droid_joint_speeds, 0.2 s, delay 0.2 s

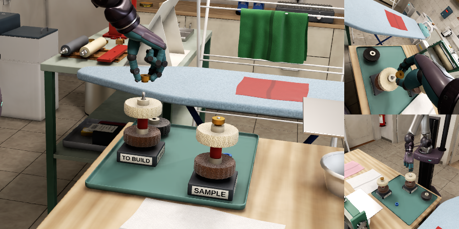R joints 38 11 36 113 23 27 -47, 509 28 221, 0 0 -100, 91 42 0, 20, tips 15 29 124, 24 64 125, 7 64 125, -10 43 56, -22 42 51. Torso joints 652. Camera 435 -1295 587, 10 94 -33, 99 -9 5

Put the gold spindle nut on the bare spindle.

[0.01, 0.00, 0.00, 0.00, 0.00, 0.00, -0.01, 0.95, 0.000, 0.000, 0.000, 0.000, 0.000, 0.000, 0.000, 0.000, 0.000, 0.000, 0.000, 0.000, 0.000, 0.000, 0.000, 0.000]
